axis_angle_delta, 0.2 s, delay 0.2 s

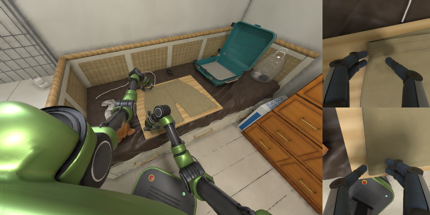R 417 223 56, 15 7 -99, 69 -72 5, 41, tips 0 -30 146, 12 28 146, -12 28 146. L 771 444 62, 25 12 -96, 48 -87 1, 41, tips 0 30 146, 12 -29 147, -12 -29 147. Base. Head 22 52. Camera 104 30 769, 57 23 -79, 37 -93 0

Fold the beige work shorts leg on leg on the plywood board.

right position: 0.1 0.2 -0.8; rotation: -0.97 0.18 -0.17 1.5; thumb: 0.0 0.0 -0.1; index: 0.0 0.1 0.0; middle: 0.0 0.1 0.0
left position: 0.1 0.0 -1.0; rotation: -0.57 0.82 0.08 1.2; gripper: 4.1; thumb: 0.0 0.0 0.0; index: 0.0 -0.1 -0.1; middle: 0.0 -0.1 -0.1
base: 0.0 0.0 0.0
